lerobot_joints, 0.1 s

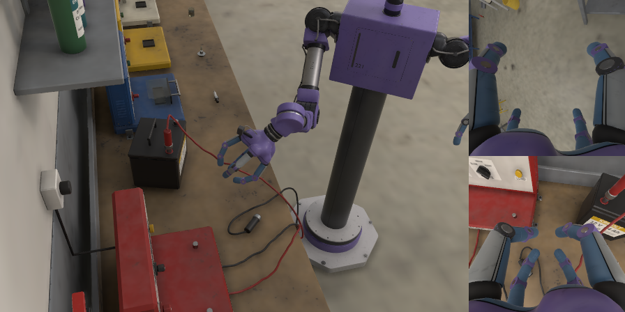R joints 44 -8 87 96 120 -53, 760 -350 223, 44 -57 -69, -88 -10 -47, 54, tips 0 -37 179, 37 0 179, 0 37 179, -37 0 179. L joints 25 115 135 -114 88 -69, 474 416 384, 55 20 -81, 10 -98 -18, 195, tips 0 110 179, 110 0 179, 0 -110 179, -110 0 179. Camera 1775 34 1355, -67 -24 -70, -37 93 3
{"right_j1.pos": 43.9, "right_j2.pos": -8.0, "right_j3.pos": 86.8, "right_j4.pos": 96.3, "right_j5.pos": 119.9, "right_j6.pos": -52.6, "right_grip.pos": 28, "right_thumb_x.pos": 0.0, "right_thumb_y.pos": -37.0, "right_thumb_z.pos": 178.6, "right_index_x.pos": 37.0, "right_index_y.pos": -0.1, "right_index_z.pos": 179.0, "right_middle_x.pos": 0.0, "right_middle_y.pos": 37.1, "right_middle_z.pos": 178.7, "right_ring_x.pos": -36.8, "right_ring_y.pos": 0.3, "right_ring_z.pos": 178.8, "left_j1.pos": 24.5, "left_j2.pos": 114.5, "left_j3.pos": 134.9, "left_j4.pos": -113.6, "left_j5.pos": 88.3, "left_j6.pos": -69.3, "left_grip.pos": 100, "left_thumb_x.pos": 0.0, "left_thumb_y.pos": 109.8, "left_thumb_z.pos": 178.8, "left_index_x.pos": 109.9, "left_index_y.pos": 0.0, "left_index_z.pos": 178.8, "left_middle_x.pos": 0.0, "left_middle_y.pos": -109.9, "left_middle_z.pos": 178.8, "left_ring_x.pos": -109.9, "left_ring_y.pos": 0.0, "left_ring_z.pos": 178.8}

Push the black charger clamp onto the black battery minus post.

{"right_j1.pos": 46.2, "right_j2.pos": -5.8, "right_j3.pos": 84.6, "right_j4.pos": 103.9, "right_j5.pos": 127.0, "right_j6.pos": -60.0, "right_grip.pos": 28, "right_thumb_x.pos": 0.0, "right_thumb_y.pos": -37.2, "right_thumb_z.pos": 178.6, "right_index_x.pos": 37.1, "right_index_y.pos": -0.1, "right_index_z.pos": 179.0, "right_middle_x.pos": 0.2, "right_middle_y.pos": 37.8, "right_middle_z.pos": 178.7, "right_ring_x.pos": -36.9, "right_ring_y.pos": 0.3, "right_ring_z.pos": 178.7, "left_j1.pos": 24.5, "left_j2.pos": 114.5, "left_j3.pos": 134.9, "left_j4.pos": -113.6, "left_j5.pos": 88.3, "left_j6.pos": -69.3, "left_grip.pos": 100, "left_thumb_x.pos": 0.0, "left_thumb_y.pos": 109.8, "left_thumb_z.pos": 178.8, "left_index_x.pos": 109.9, "left_index_y.pos": 0.0, "left_index_z.pos": 178.8, "left_middle_x.pos": 0.0, "left_middle_y.pos": -109.9, "left_middle_z.pos": 178.8, "left_ring_x.pos": -109.9, "left_ring_y.pos": 0.0, "left_ring_z.pos": 178.8}
